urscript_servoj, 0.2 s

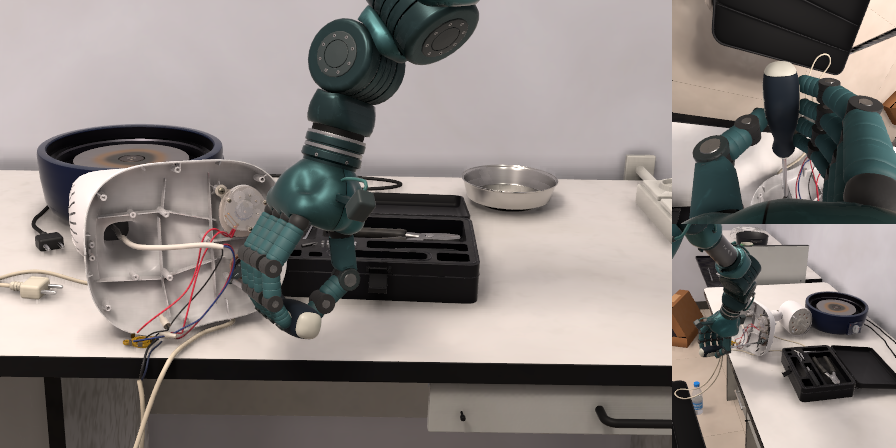R joints -37 41 102 -27 38 -58, 386 438 91, -26 25 -93, -33 89 33, 24, tips 0 -23 145, 35 19 146, 12 19 146, -12 18 146, -35 16 146. Camera -571 403 510, 94 -1 -33, 0 -100 2
servoj([-0.6529, 0.7108, 1.7778, -0.4647, 0.6575, -1.0134])
rq_move(207)
set_thumb([0.000, -0.023, 0.145])
set_index([0.035, 0.019, 0.146])
set_middle([0.012, 0.019, 0.146])
set_ring([-0.012, 0.018, 0.146])
set_little([-0.035, 0.016, 0.146])

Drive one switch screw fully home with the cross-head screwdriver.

servoj([-0.5864, 0.7266, 1.8056, -0.5852, 0.5811, -1.0230])
rq_move(236)
set_thumb([0.000, 0.004, 0.133])
set_index([0.035, 0.006, 0.142])
set_middle([0.012, 0.005, 0.140])
set_ring([-0.012, 0.008, 0.142])
set_little([-0.035, 0.005, 0.143])
